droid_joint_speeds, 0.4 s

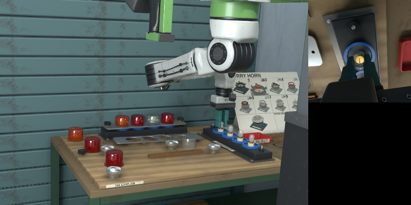R joints -17 73 89 92 -73 -92 -76, 738 -260 78, 0 0 -100, 2 -100 0, 18. Torso joints 482. Base. Camera -745 737 511, 89 -41 -20, -41 -91 5

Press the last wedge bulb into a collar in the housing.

[0.00, 0.00, 0.00, 0.00, 0.00, 0.00, 0.00, 0.67, 0.002, 0.000, 0.000, 0.000]
